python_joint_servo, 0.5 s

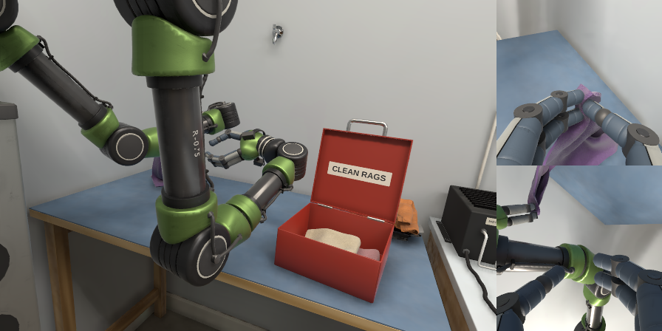R joints 12 0 112 99 -77 158, 463 -65 220, -14 96 -24, -71 -27 -65, 32, tips 0 -25 145, 12 24 147, -12 24 146. L joints -24 37 71 -80 -110 -154, 580 182 191, -41 70 -59, 68 66 31, 0, tips 0 12 145, 12 -3 146, -12 -1 146. Torso joints 570. Base. Camera -257 -481 397, 89 38 -25, 41 -91 7
right.servo_j([0.211, 0.001, 1.953, 1.734, -1.343, 2.749])
right.gripper.move(0.032)
right.move_thumb(0.000, -0.025, 0.145)
right.move_index(0.012, 0.024, 0.147)
right.move_middle(-0.012, 0.024, 0.146)
left.servo_j([-0.418, 0.640, 1.241, -1.403, -1.920, -2.696])
left.gripper.move(0.000)
left.move_thumb(0.000, 0.012, 0.145)
left.move_index(0.012, -0.003, 0.146)
left.move_middle(-0.012, -0.001, 0.146)
torso.move(0.570)
base.move(0.000, 0.000, 0.000)

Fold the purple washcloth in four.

left.servo_j([-0.428, 0.618, 1.266, -1.455, -1.909, -2.769])
left.move_thumb(0.000, -0.012, 0.131)
left.move_index(0.012, 0.015, 0.136)
left.move_middle(-0.012, 0.018, 0.136)
